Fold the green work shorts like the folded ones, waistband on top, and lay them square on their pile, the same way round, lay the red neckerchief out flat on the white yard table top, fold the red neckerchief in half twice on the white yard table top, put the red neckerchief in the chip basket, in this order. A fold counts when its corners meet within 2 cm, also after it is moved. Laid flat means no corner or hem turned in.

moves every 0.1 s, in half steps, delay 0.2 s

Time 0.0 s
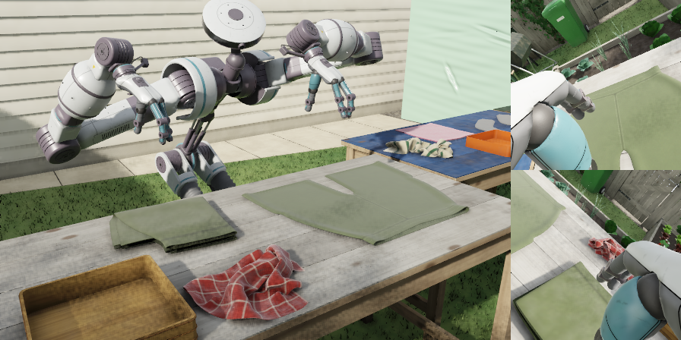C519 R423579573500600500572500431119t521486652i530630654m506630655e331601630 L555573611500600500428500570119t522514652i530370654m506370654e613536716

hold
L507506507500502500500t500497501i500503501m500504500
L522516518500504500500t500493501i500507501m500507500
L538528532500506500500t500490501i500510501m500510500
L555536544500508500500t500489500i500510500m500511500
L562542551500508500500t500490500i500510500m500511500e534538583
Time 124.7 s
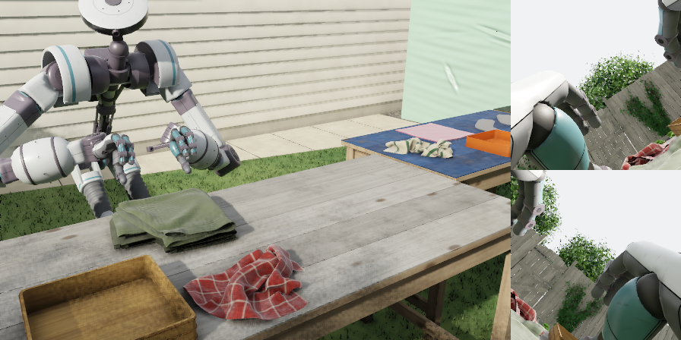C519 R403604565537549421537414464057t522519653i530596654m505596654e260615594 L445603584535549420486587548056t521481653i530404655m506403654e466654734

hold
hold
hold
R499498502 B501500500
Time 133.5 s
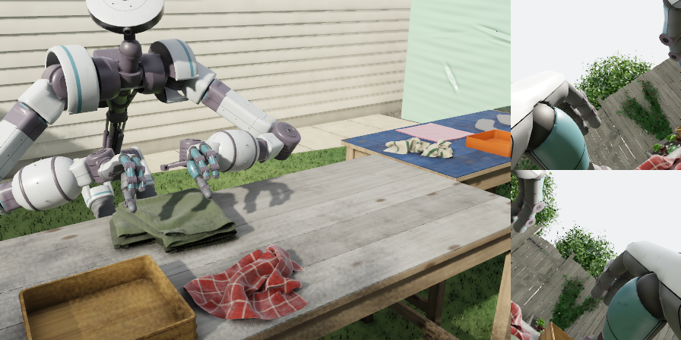C519 R421605515534549420535414462057t522519653i530596654m505596654e279626562 L465604533532549419487587548056t521481653i530404655m506403654e526615672

Le528428468
L501500498e523428467
Le522426466
Le517428466
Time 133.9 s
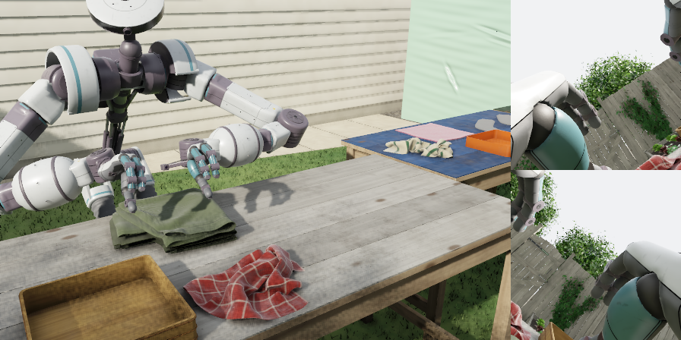C519 R421605515534549420535414463057t522519653i530596654m505596654e279626562 L465604533532549419487587548056t521481653i530404655m506403654e533601667

Le514430466
hold
L500498500
hold
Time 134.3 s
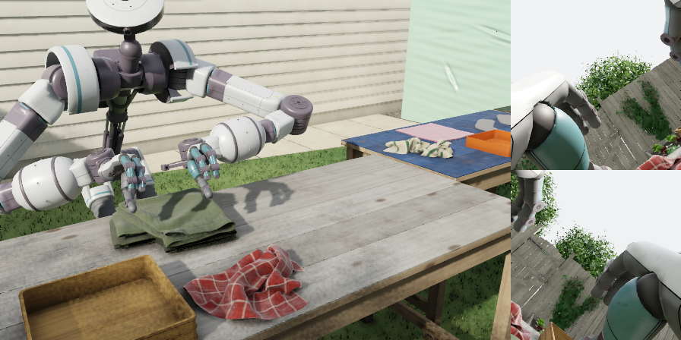C519 R421605515534549420535414462057t522519653i530596654m505596654e279626562 L465604533532549419488587548056t521481653i530404655m506403654e536587660

hold
L500500500500498500500
hold
Re499492492
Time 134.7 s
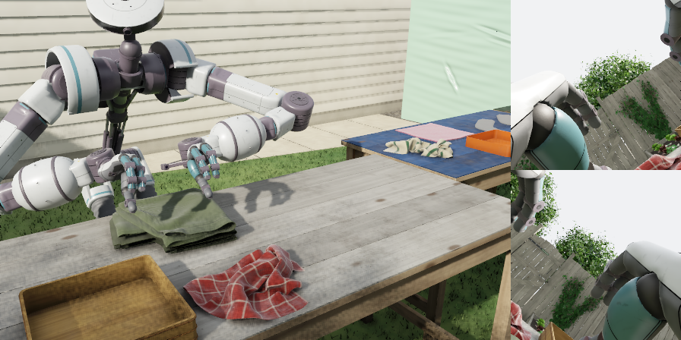C519 R421605515534549420535414462057t522519653i530596654m505596654e279626562 L465604533532550419488587548056t521481653i530404655m506403654e537585659

Re496472475
Re495454459
Re496448453
Re498448454
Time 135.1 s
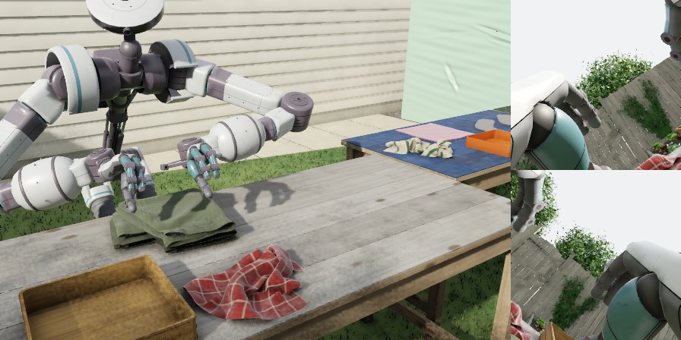C519 R421605515534549420535414462057t522519653i530596654m505596654e279624560 L465604533533549420487587548056t521481653i530404655m506403654e537585659

Re500450456
Re502450460
Re502454462
Re503454465
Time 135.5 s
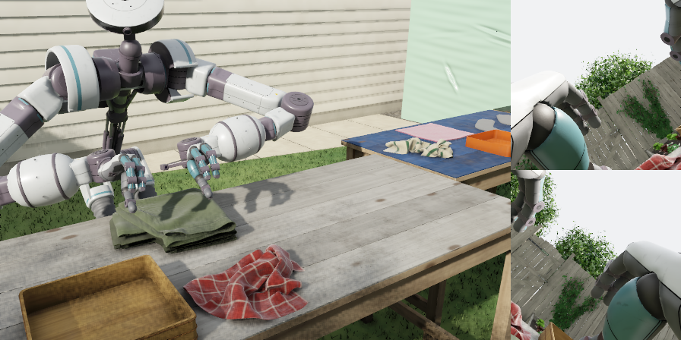C519 R421605515534549420535414463057t522519653i530596654m505596654e279614551 L465604533533549420487587548056t521481653i530404655m506403654e537585659

R500502500e504456466
Re505458469
Re506460470
Re507462473
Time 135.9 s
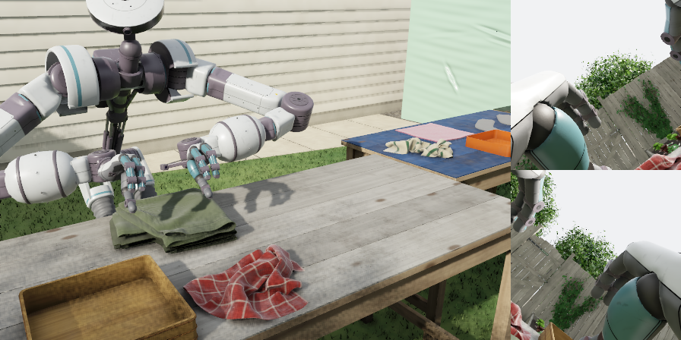C519 R421605515534549419535414463057t522519653i530596654m505596654e279604544 L465604533533549420487587548056t521481653i530404655m506403654e536585659

Re509462474
Re507464476
Re509464477
Re509464477
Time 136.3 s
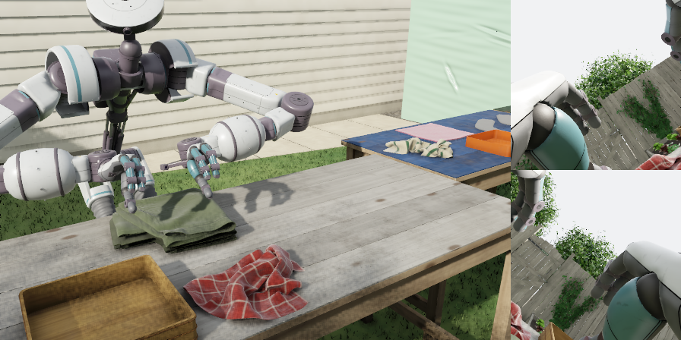C519 R421605515534549420535414463057t522519653i530596654m505596654e281597538 L465604533533549420487587548056t521481653i530404655m506403654e537585659

R500500500e511466478
Re509468480
Re511468481
Re511468481
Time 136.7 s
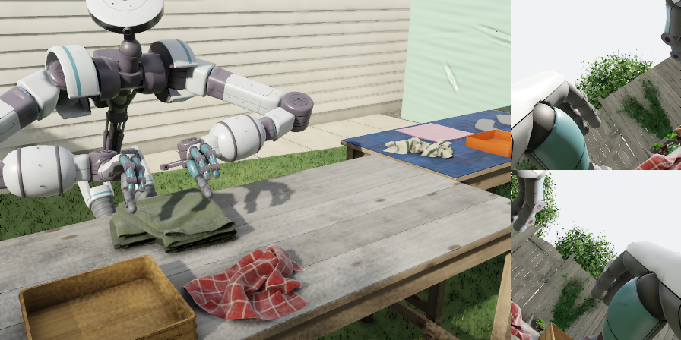C519 R421605515534549419535414463057t522519653i530596654m505596654e283590534 L465604533533549420487587548056t521481653i530404655m506403654e536585659

hold
hold
hold
R501500498502500501500 L503498500
